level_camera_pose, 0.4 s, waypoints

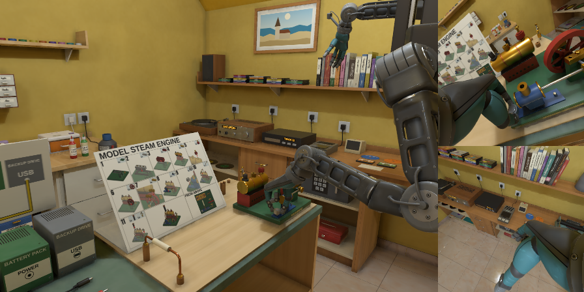R 535 -57 1550, -49 87 -2, 59 34 73, 96, tips 15 -12 123, 21 106 124, 4 106 125, -13 107 122. L 197 448 949, 1 100 0, 85 -1 -53, 10, tips 15 -29 124, 15 -63 125, 6 -45 63, -10 -43 56. Base. Camera 503, 0 24 97, 100 -1 0
R634486637451587498559534573096t500500500i500500500m500500500r500500500 L549612487501600500585499447010t500500500i500500500m500500500r500500500 B500500500

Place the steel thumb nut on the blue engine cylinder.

L549613487501600500585499447015t500505500i500496500m500500503r500501503
